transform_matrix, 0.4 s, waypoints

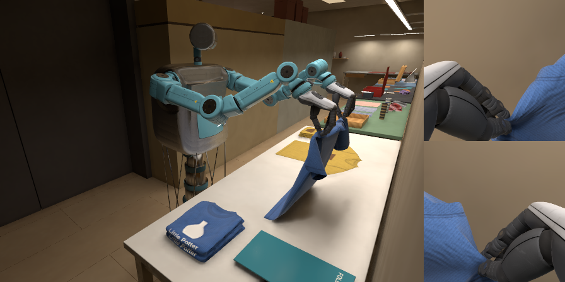R 700 -119 1169, 15 0 -99, 99 0 15, 0, tips 15 36 124, 22 49 125, 3 46 124. L 701 141 1169, 15 0 -99, -99 0 -15, 0, tips 16 -37 125, 22 -49 125, 5 -45 124. Base. Camera 900 -929 1413, -60 72 -34, 77 64 -1
right matrix: 0.001 0.988 0.152 0.700 1.000 -0.001 -0.001 -0.119 -0.001 0.152 -0.988 1.169; gripper: 0.000; thumb: 0.015 0.036 0.124; index: 0.022 0.049 0.125; middle: 0.003 0.046 0.124
left matrix: -0.002 -0.989 0.149 0.701 -1.000 0.002 0.001 0.141 -0.001 -0.149 -0.989 1.169; gripper: 0.000; thumb: 0.016 -0.037 0.125; index: 0.022 -0.049 0.125; middle: 0.005 -0.045 0.124
base: 0.000 0.000 0.000

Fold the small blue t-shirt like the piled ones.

right matrix: 0.001 0.974 0.225 0.712 1.000 -0.002 0.000 -0.120 0.001 0.225 -0.974 1.225; thumb: 0.019 0.069 0.109; index: 0.018 0.026 0.113; middle: 0.005 0.037 0.119
left matrix: -0.003 -0.974 0.226 0.712 -1.000 0.003 0.001 0.141 -0.002 -0.226 -0.974 1.225; thumb: 0.020 -0.071 0.108; index: 0.018 -0.026 0.113; middle: 0.005 -0.037 0.119
